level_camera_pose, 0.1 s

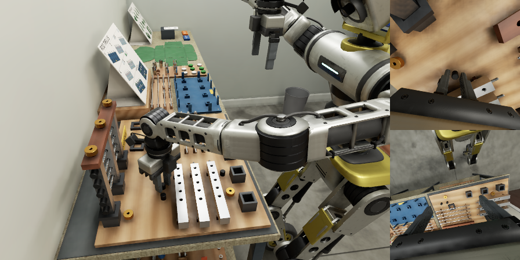R 194 247 725, 0 100 0, 12 0 -99, 110. L -94 535 502, 0 100 1, 61 0 79, 24. Base. Camera 1419, 0 57 82, 100 1 0
R548562431500600500512500401110 L476634376500600501561500579024 B500500500

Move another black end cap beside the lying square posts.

L476634376500600501561500579029
